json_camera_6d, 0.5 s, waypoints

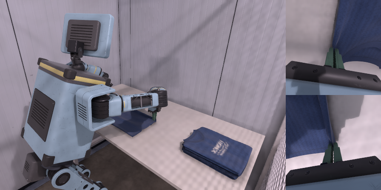R 90 186 1382, -2 92 40, 66 -28 70, 4. L -379 7 1758, -3 91 41, -67 28 -69, 4. Base. Camera 1560, 2 -91 -41
{"right": {"position": [0.090, 0.186, 1.382], "rotation": [-0.754, -0.277, 0.595, 0.656, -0.284, 0.699], "gripper": 0.004}, "left": {"position": [-0.379, 0.007, 1.758], "rotation": [0.745, 0.294, -0.599, -0.666, 0.283, -0.690], "gripper": 0.004}, "base": [0.000, 0.000, 0.000]}

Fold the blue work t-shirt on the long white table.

{"right": {"position": [0.091, 0.186, 1.384], "rotation": [-0.754, -0.277, 0.595, 0.656, -0.287, 0.698], "gripper": 0.006}, "left": {"position": [-0.378, 0.007, 1.760], "rotation": [0.745, 0.295, -0.598, -0.666, 0.285, -0.689], "gripper": 0.000}, "base": [0.000, 0.000, 0.000]}
